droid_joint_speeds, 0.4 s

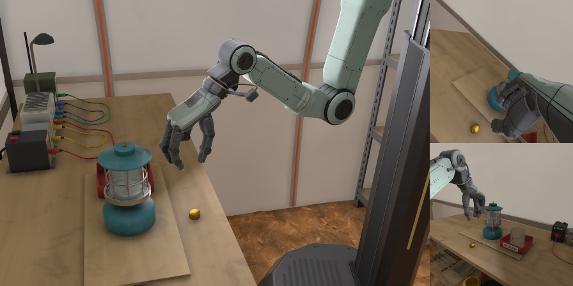R joints -30 5 120 -1 -88 2, 505 261 173, 0 0 -100, 88 47 0, 38, tips 20 28 148, 31 85 150, 9 85 150, -13 48 80. Torso joints 655. Base. Camera 406 1183 698, 4 -89 -46, -100 -6 2

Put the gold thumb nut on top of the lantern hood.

[-0.02, -0.26, -0.39, -0.01, 0.64, 0.03, 0.66, 0.000, 0.000, 0.000, 0.000, 0.000, 0.000, 0.000, 0.000, 0.000, 0.000, 0.000, 0.000, 0.000, 0.000, 0.000, 0.000]
